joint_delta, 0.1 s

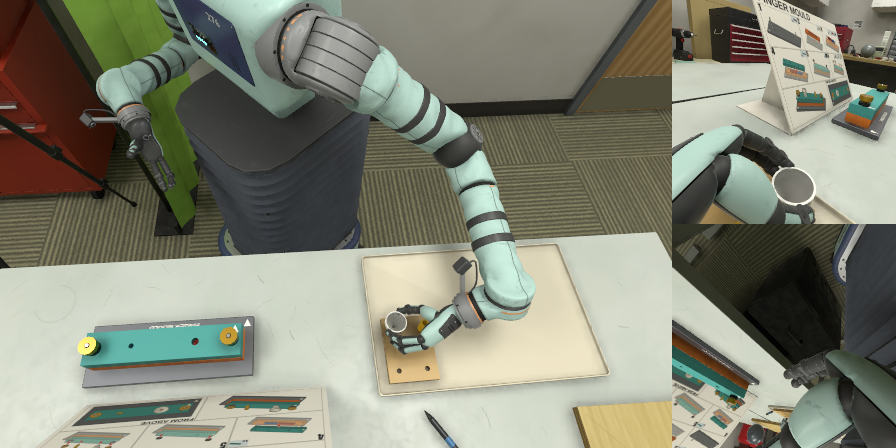R joints -9 18 -21 134 -138 75 -52, 307 -18 134, 43 87 24, -21 36 -91, 81, tips 13 -10 103, 18 89 104, 3 90 105. L joints -33 30 48 88 140 -92 1, 169 528 53, 25 -74 -62, -95 -32 0, 34, tips 13 -15 104, 18 -62 106, 4 -61 105. Torso joints 220. Base. Camera 417 578 792, -38 -33 -87, -69 72 3

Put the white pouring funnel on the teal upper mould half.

L497503502504503501504485t501494499i500504499m500502500 B500500500
